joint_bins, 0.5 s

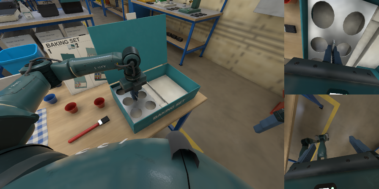R joints 62 81 -46 130 -83 104 -132, 321 -329 204, 1 0 -100, 0 -100 0, 110. L joints 71 41 -75 109 -102 96 -66, 426 153 94, -1 -1 -100, 75 -66 0, 6. Torso joints 374. Base. Head 16 49. Camera 105 22 499, 63 18 -75, 28 -96 0

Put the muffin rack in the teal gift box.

128 128 128 128 128 128 128 255 123 128 125 127 123 123 127 0 128 128 128 128 128 128
